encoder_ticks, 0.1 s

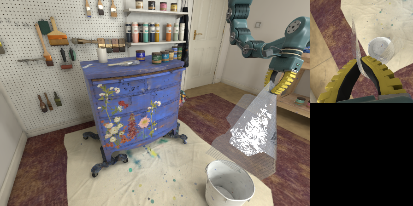R joints -65 34 24 57 -15 -101 76, 346 453 896, 32 7 -94, -25 -95 -16, 0. Torso joints 321. Base. Camera 1001 659 1119, -45 -76 -47, -86 51 1
1313,2431,2317,2696,1872,893,2913,0,321,0,0,2048

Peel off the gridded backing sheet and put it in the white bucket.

1313,2431,2317,2696,1872,893,2913,0,321,0,0,2048
